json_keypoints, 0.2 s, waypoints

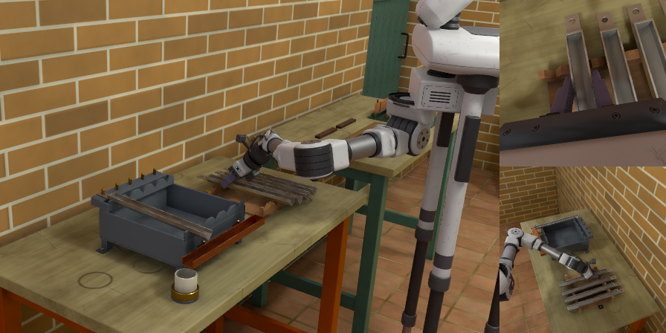R 763 -137 50, 61 -28 -74, -42 -91 0, 28. Base. Camera 492 1777 792, 10 -94 -33, -99 -13 6
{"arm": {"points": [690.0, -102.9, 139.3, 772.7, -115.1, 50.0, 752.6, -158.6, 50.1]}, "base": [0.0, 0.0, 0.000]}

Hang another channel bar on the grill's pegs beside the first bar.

{"arm": {"points": [697.1, -85.5, 177.5, 777.5, -102.2, 88.0, 761.6, -136.5, 88.1]}}
